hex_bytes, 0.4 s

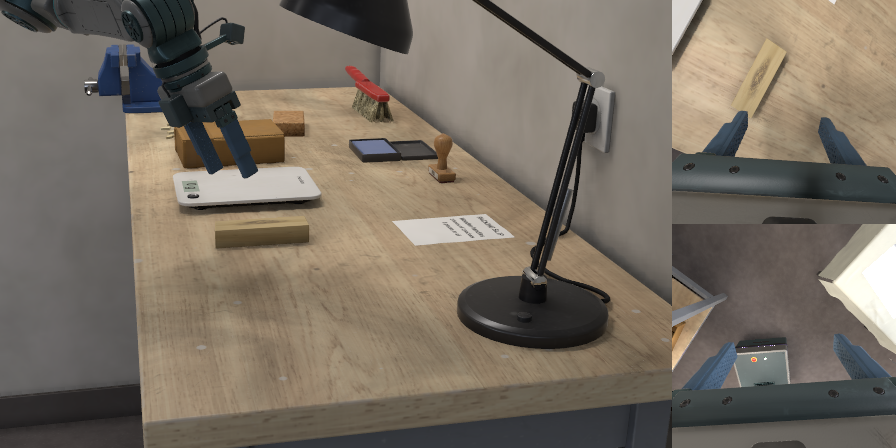R -317 255 391, 0 100 0, -54 0 -84, 110. L -133 335 1185, 38 92 7, 58 -18 -80, 80. Camera 459, 0 33 94, 100 -1 0

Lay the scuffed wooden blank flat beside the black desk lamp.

8008008008008008000008806D78687F9892B6F45D
